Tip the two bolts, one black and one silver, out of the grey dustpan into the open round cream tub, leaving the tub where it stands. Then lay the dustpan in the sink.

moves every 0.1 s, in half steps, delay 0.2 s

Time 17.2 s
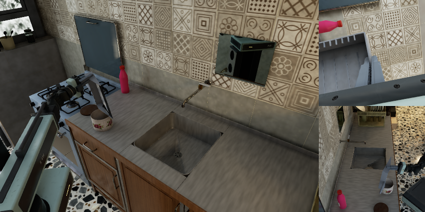C535 R394647545552489585490401493003e364655463

R488482492503500493500
R477468486508500486500
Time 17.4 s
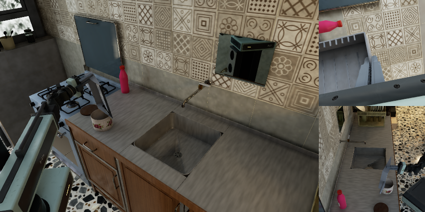C535 R394647545552489585490401493003e364655464

R470460481509500482500
R468458479511500482500
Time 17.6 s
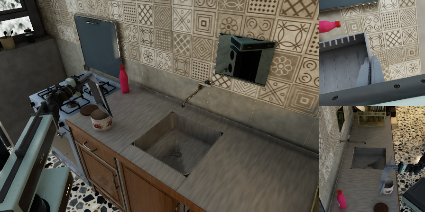C535 R392645544551486585487401491003e364655463

R466456480511500482500
R468458481511500482500
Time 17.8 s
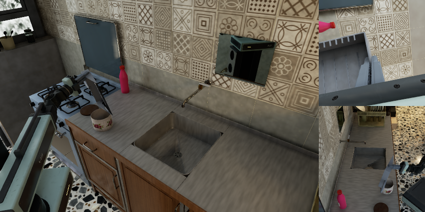C535 R389641542550480584481403488003e362655462

R468458481511500482500
R468458481511500482500
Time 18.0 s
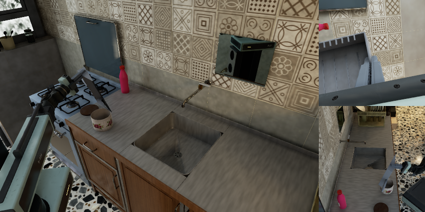C535 R385637540549473583475405484003e359655460

R468458481511500482500
R468460483511500482500
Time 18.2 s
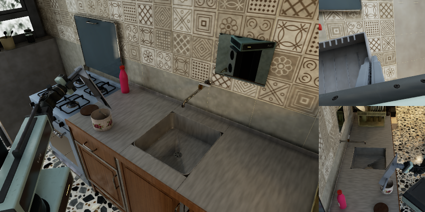C535 R382633538547467582469407481003e357655459

R473464485509500484500
R481470487508500486500
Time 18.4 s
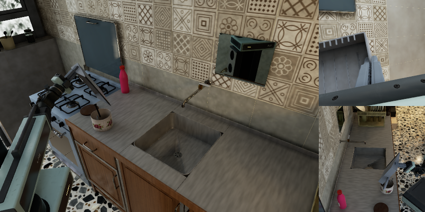C535 R378629536545461581463410478003e356655458

R490482492504500491500
hold
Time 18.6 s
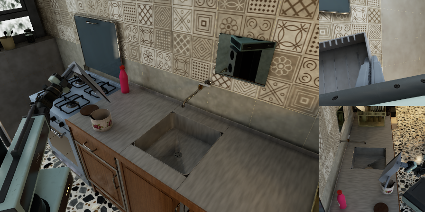C535 R376626535543457579458413475003e354655458

R500496500502500498500
hold
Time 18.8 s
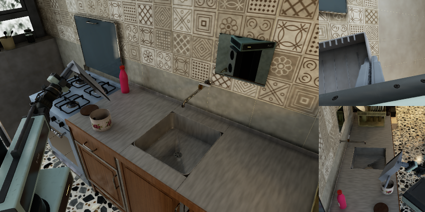C535 R375624534542455579456414474003e354655457

hold
hold
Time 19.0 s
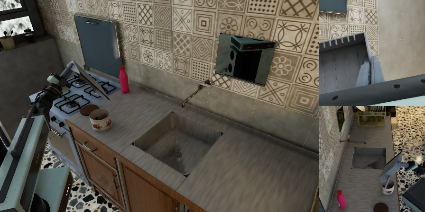C535 R375624534542454579456414474003e354655457

R527504503501502508500
R556514508503504518500
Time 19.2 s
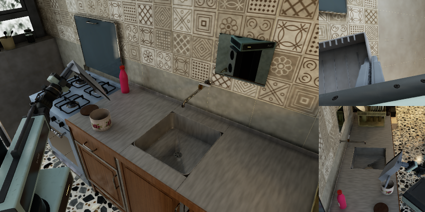C535 R375624534542454579456414474003e354655457

R587526510503506528500
R610534510505510536500
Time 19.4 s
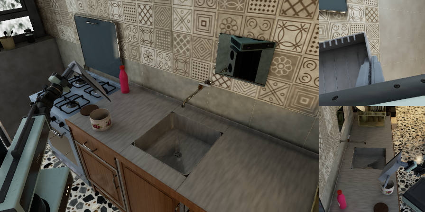C535 R379625535544456578460412474003e355655458

R621540506508512541500
R623544504510512543500
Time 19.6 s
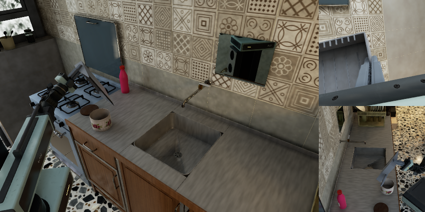C535 R389628536551461577470409473003e359655459

R620546498510512543500
R619550494510514543500
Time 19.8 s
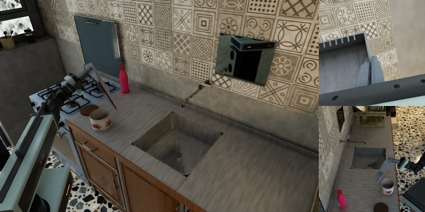C535 R402633537560467573483406471003e365655462

R618552489512516543500
R615554485514518542500
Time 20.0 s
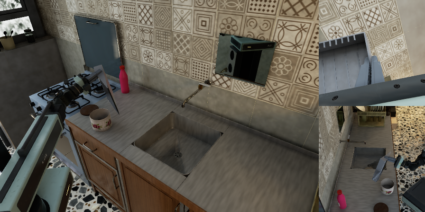C535 R415638537567475569497405468003e371655464

R612556481514518542500
R608558480516518542500
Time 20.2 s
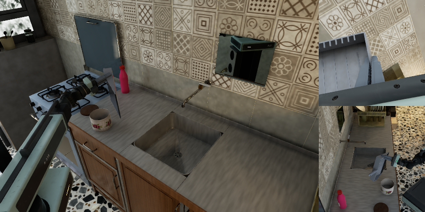C535 R428643535575483564510407463003e378655466

R605558475515518540500
R600558471517520540500
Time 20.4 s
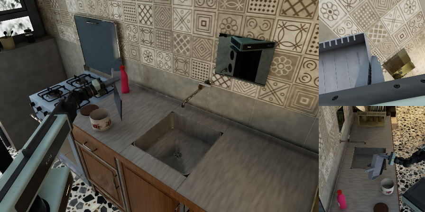C535 R440649533581492558522412458003e384655468

R598560468517522540500
R594562467517522540500
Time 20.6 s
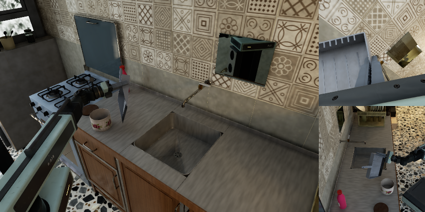C535 R451655531585501553531419451003e391655470

R591562463519522537500
R588562459519524537500
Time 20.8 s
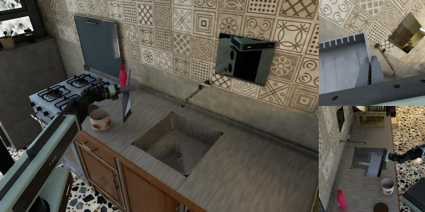C535 R461662527588510546538427443003e398655471

R585564456515524538500
R582566450513526538500
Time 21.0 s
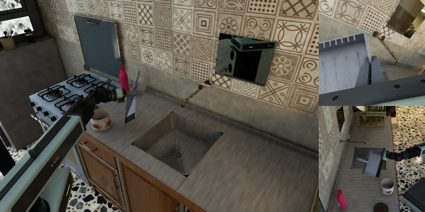C535 R471668523590519540542437435003e406655471

R580568447513526538500
R579572443513528538500
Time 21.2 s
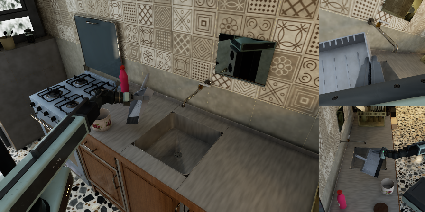C535 R481675518590530533544447428003e413655471

R580572437509528537500
R579570433507528537500
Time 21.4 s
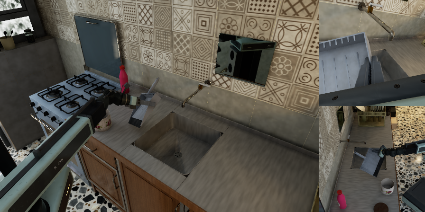C535 R489682512588541525543456421003e422655471

R577566431505526536500
R577560431504524534500
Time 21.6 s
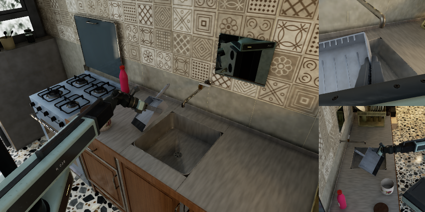C535 R498690505584552517540464416003e431655470

R575554433504520532500
R574548436505520530500
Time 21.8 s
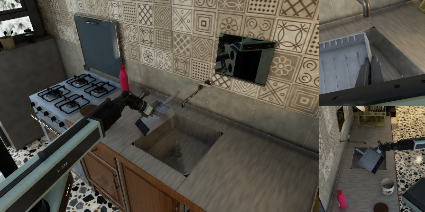C535 R507697498578562510536470412003e442655468

R572544440509520529500
R569540447513520528500
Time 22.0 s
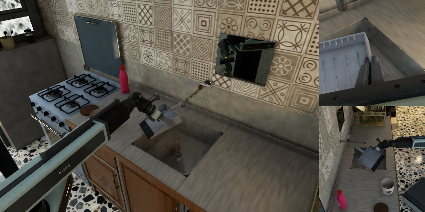C535 R515702491570571506533475409003e453655465

R569536453519518527500
R566530459521518525500
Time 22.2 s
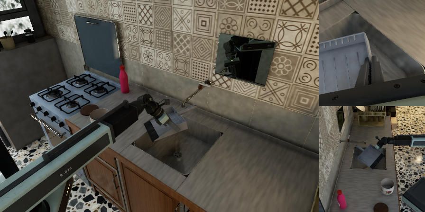C535 R523707484563578503528481406003e464655462

R553520468518516519500
R536512477513512514500
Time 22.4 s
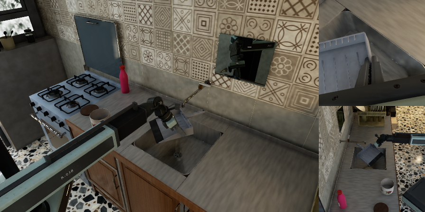C535 R530711479555583505523491403003e475655457

R518506489507506507500
hold
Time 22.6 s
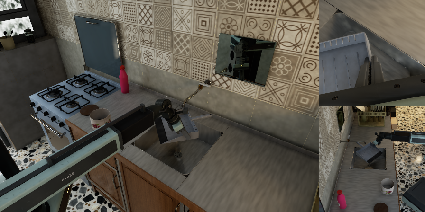C535 R536713476550586507518497402003e484655453

hold
R498498500502500502500
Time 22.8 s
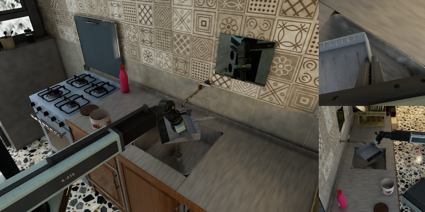C535 R537713475548587507516499401003e488655452

hold
hold
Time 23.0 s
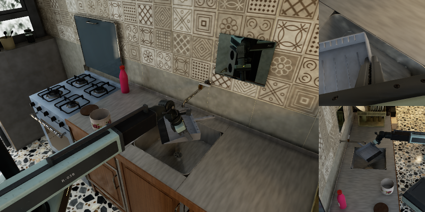C535 R537713475548587507516499401003e488655452

hold
hold
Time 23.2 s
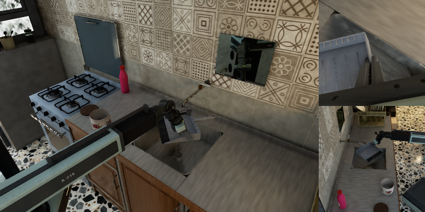C535 R537713475548587507516500401003e488654451

R500502500
R500508500e499510496
R498518500e499520496
R498530500e497532496
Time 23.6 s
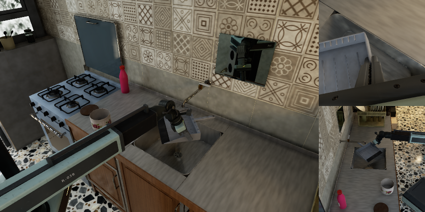C535 R537714475548587507516499401003e488655451

R500540500e501540496
R500548500504500501500e504544497
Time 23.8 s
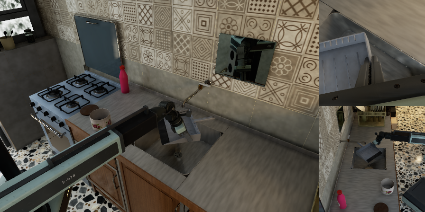C535 R537716475548587507516500401003e488656451

R500556500e508544499
R498554500e506544501
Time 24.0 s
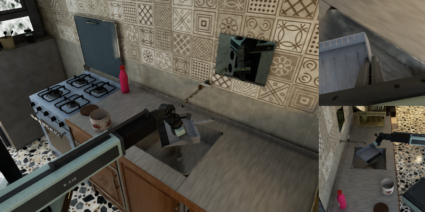C535 R537721475548588507516500401003e488661451

R498552500e502544502
R498554498e502544502
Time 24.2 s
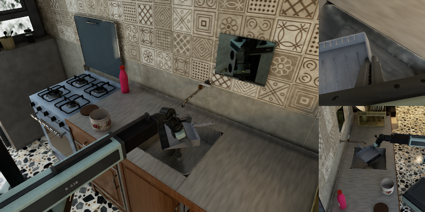C535 R537726475546588508516500401003e489666451

R500552498e502544502
R500552500e502544500
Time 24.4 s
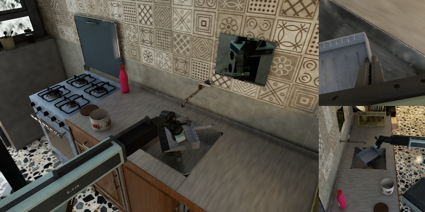C535 R537731475546588508516500401003e489671451

R500550500e500544502
R500550500e500544502
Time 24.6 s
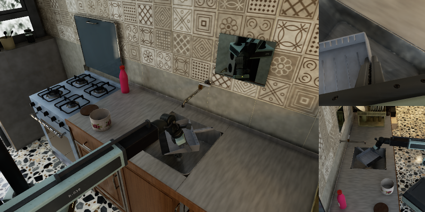C535 R537736475546588508516500401003e489676451

R500554500e502544502
R498552500e502544502
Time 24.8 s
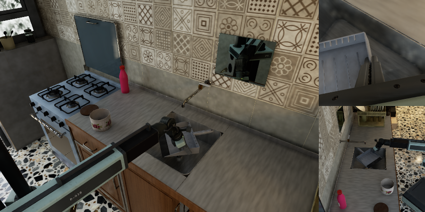C535 R537741475546588508516500401003e489681451

R498550500e500544500
R500550500e500544502
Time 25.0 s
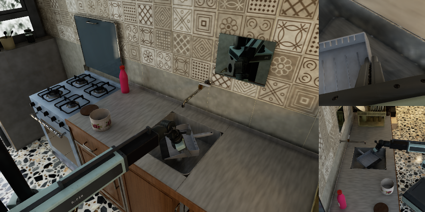C535 R537746475546588508516500401003e489686451

R500552500e502544502
R500552500e502544502
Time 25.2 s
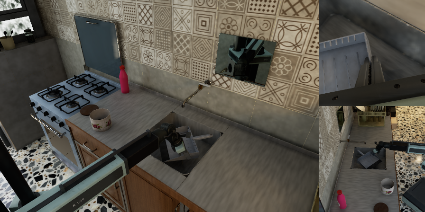C535 R537751475547588508516500401003e489691451

R498552500e502544502
R500550500e500544500
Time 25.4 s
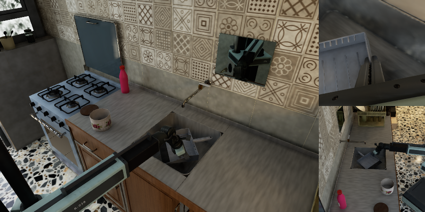C535 R537756475546588508516500401003e489696451

R500548500e500544500
R500542500e496544499
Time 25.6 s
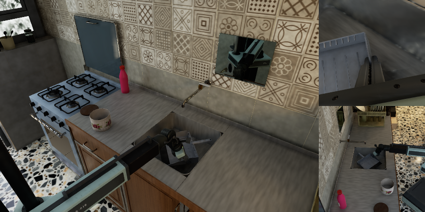C535 R537761475546588508516500401003e489701451

R498532500e494538499
R498518500e496522501
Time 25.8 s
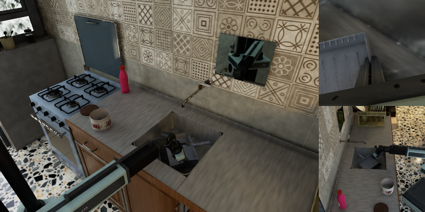C535 R537766475547588508516500401003e489706451

R500506500e500508500
Re502502500
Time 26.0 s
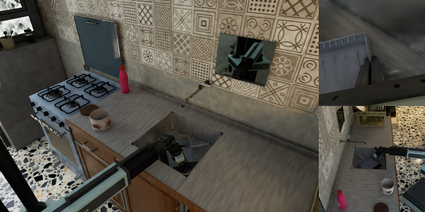C535 R537769475548587508516500401003e488710451

hold
hold
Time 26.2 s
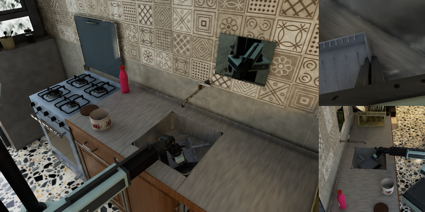C535 R537770475548587508516500401003e488711451

R500500500500500500530
hold
hold
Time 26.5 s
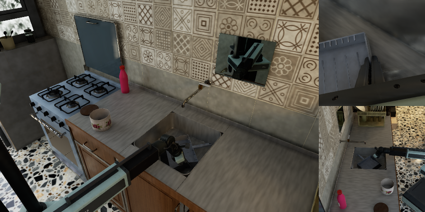C535 R537770475548587508516500401003e488711451

hold
hold
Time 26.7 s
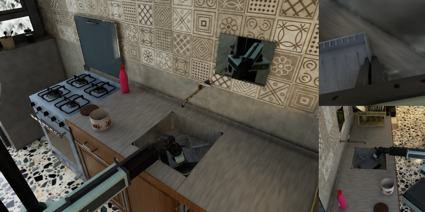C535 R537770475548588507516500401003e488711451

hold
hold
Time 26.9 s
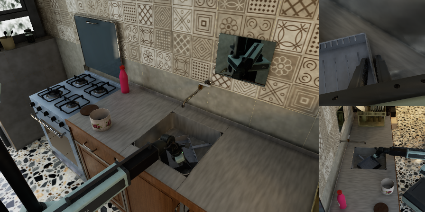C535 R537770475548588508516500401033e488711451

hold
hold
